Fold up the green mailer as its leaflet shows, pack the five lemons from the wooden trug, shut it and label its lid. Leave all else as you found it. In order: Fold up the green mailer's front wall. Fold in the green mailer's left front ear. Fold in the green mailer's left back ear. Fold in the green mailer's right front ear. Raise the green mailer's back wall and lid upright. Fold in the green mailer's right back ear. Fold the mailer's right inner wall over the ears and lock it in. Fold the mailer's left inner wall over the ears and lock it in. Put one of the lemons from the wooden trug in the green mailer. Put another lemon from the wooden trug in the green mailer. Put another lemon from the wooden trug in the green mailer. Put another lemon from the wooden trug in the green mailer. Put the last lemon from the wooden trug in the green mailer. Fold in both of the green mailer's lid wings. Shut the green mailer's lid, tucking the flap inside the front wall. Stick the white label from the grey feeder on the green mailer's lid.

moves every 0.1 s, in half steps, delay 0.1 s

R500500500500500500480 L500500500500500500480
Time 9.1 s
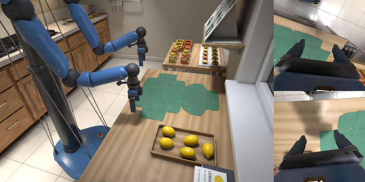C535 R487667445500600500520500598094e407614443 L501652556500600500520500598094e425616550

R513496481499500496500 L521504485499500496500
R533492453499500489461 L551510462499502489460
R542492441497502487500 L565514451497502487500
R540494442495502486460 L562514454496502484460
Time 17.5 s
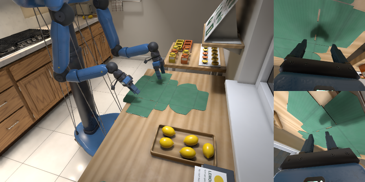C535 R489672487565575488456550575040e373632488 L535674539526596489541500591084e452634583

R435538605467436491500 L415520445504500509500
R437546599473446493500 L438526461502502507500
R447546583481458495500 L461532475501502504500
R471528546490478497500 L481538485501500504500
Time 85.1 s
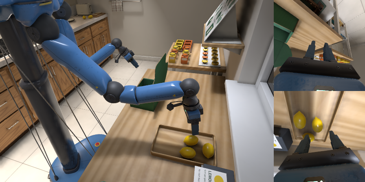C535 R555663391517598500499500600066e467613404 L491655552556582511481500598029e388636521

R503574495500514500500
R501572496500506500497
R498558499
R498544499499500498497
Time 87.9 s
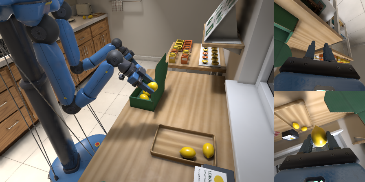C535 R508624431571570501524475594047e409636415 L491655552556582511481500598029e388636521

R451534630512488516497
R469558624508490523497
R496586609501498527497
R518608588494506531497
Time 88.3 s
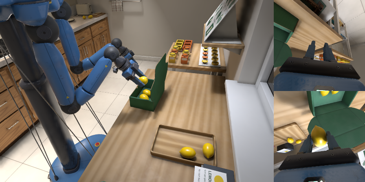C535 R501637457560580508523474594047e412636417 L491655552556582511481500598029e388636521

R529618570486512536500
R531624556482514537500
R528628536482514530500
R520626518483510525500
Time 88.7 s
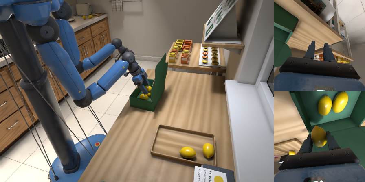C535 R508664469538592492537493593047e425634428 L491655552556582511481500598029e388636521

R514610504490504514500
R509586496497502503512
R505548497
hold
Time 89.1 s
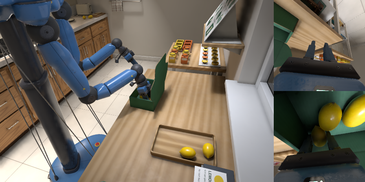C535 R510683469532594486540500592047e428633430 L491655552556582511481500598029e388636521

hold
hold
hold
hold
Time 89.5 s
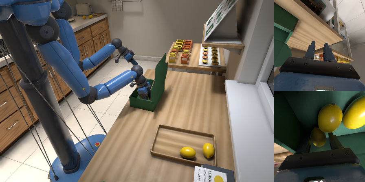C535 R510683469532594487540500592059e428633430 L491655552556582511481500598029e388636521

hold
hold
R500502500
hold
hold
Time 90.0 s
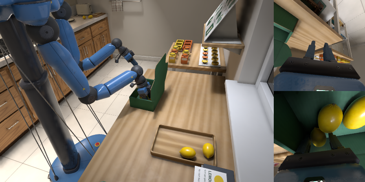C535 R510683469532594487540500592059e428633430 L491655552556582511481500598029e388636521

hold
R494438500503498497500
R488378499506496491500
R488360482511496480500
R492364461516494469500
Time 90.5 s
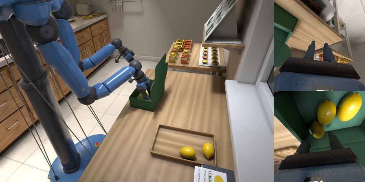C535 R509666469537592491538494592059e424634427 L491655552556582511481500598029e388636521

R494366443515494465500
R498372429511496466500
R509390409506502469500
R523408390499508473503
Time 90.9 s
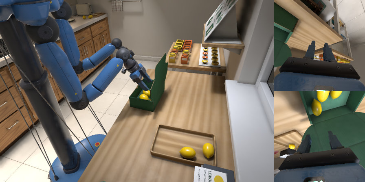C535 R508640458557582502531477592059e418635421 L491655552556582511481500598029e388636521

R535430375491512481500
R543452367485516488500
R549472362481518495500
R554490359479518503500
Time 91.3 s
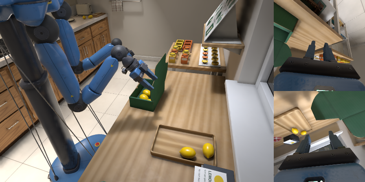C535 R516623428569572491536478591062e420635418 L491655552556582511481500598029e388636521

R559514363479514511500
R561534369480512520500
R563554380482508528500
R562572390485504535500
